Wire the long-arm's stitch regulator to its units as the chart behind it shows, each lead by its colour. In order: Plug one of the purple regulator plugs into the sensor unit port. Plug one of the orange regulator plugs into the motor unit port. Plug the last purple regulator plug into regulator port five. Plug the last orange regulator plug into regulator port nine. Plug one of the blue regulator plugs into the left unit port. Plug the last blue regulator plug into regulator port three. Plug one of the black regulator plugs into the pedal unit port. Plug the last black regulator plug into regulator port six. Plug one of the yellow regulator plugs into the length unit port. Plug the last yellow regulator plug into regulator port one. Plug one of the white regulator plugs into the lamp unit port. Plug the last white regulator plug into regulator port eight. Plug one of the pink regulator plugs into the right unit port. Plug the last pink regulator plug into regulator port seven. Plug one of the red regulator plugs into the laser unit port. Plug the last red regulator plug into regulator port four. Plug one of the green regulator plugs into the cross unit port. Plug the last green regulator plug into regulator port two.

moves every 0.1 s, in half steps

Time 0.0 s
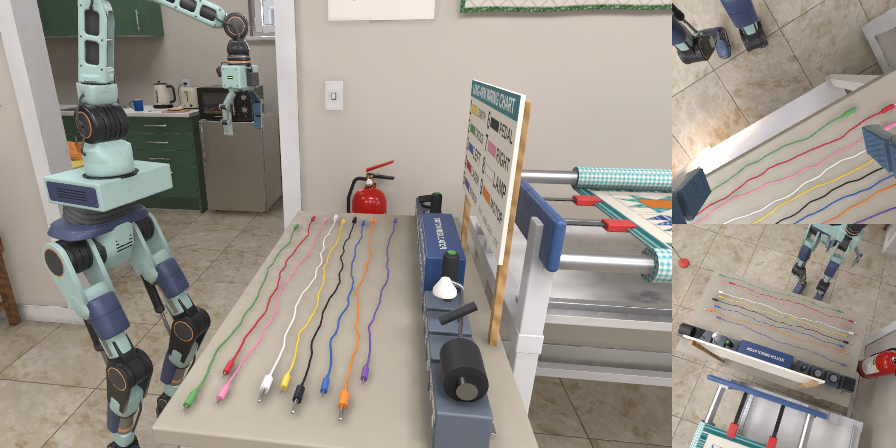C520 R434552578499600500540500592138e351454566

hold
B504499500
B513495500
B525491500
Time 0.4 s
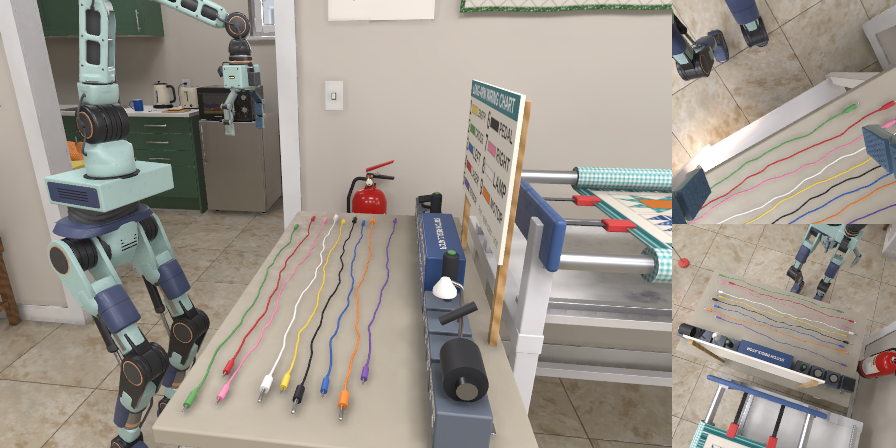C520 R436552576500600500540500592138e353454564

B538486501
B548483501
B554480501
B557479501
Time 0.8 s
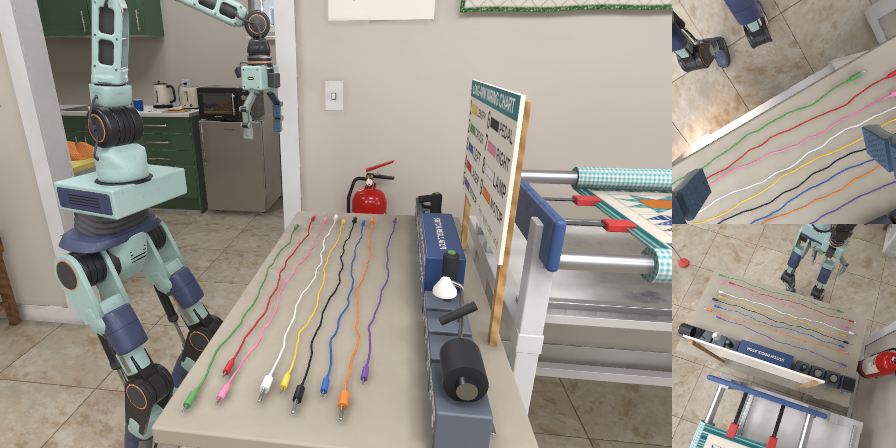C520 R450552562500600500540500592138e367454551

B558479501
B555481501
B550482501
B541485501
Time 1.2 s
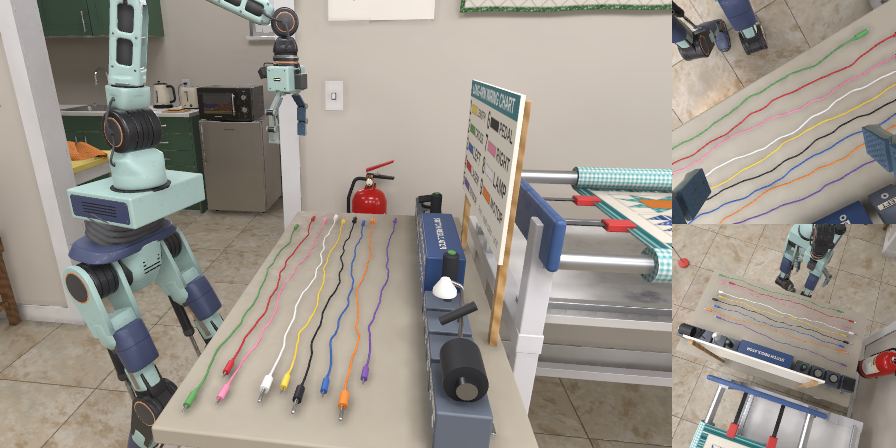C520 R471552543499600500539500592138e386454533

B531489500
B518494500
hold
hold
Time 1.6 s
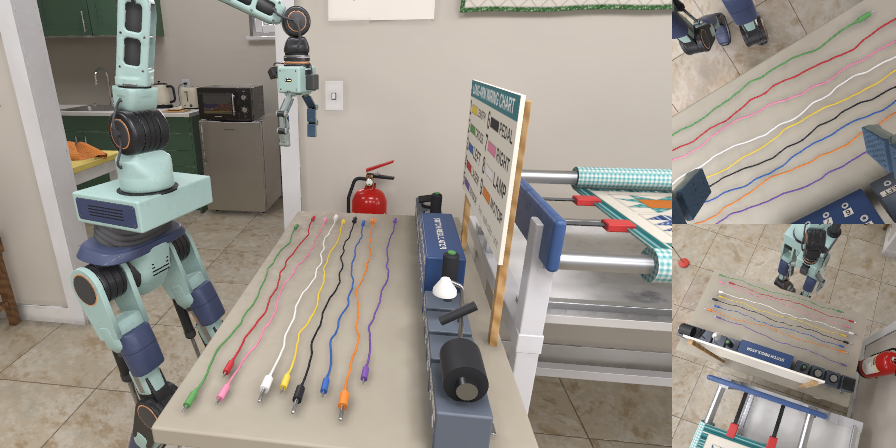C520 R476552539499600500539500592138e394454526

hold
hold
hold
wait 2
R500504500
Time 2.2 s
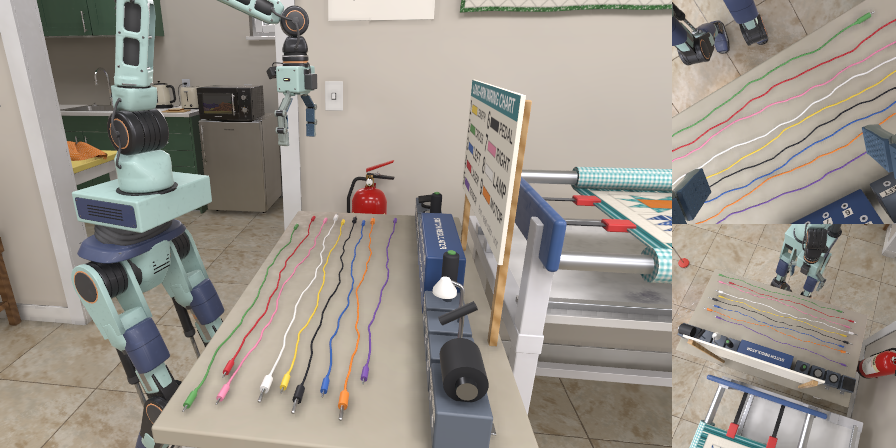C520 R476552539499600500539500592138e393454527

R500514500e500514500
R500526500e500528500
R500536500e500538500
R500544500e502540499
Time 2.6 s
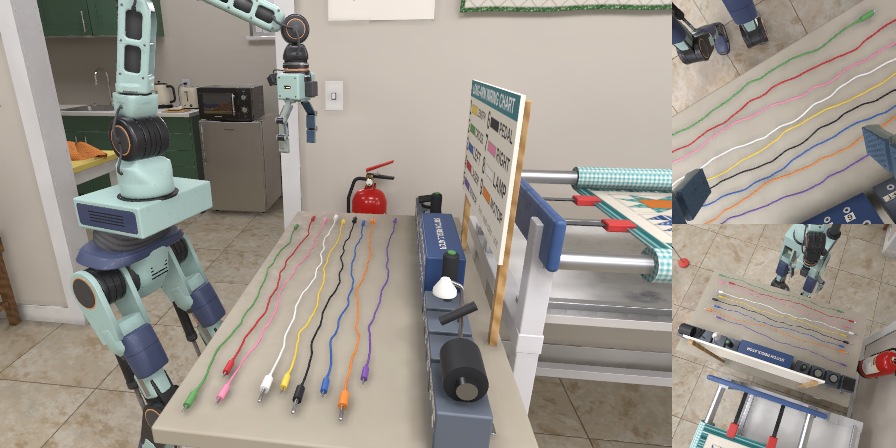C520 R476557539499600500539500592138e393459527

R500552500e504542499
R500548500e502542499
R500540500e498540501
R500538500e498540501
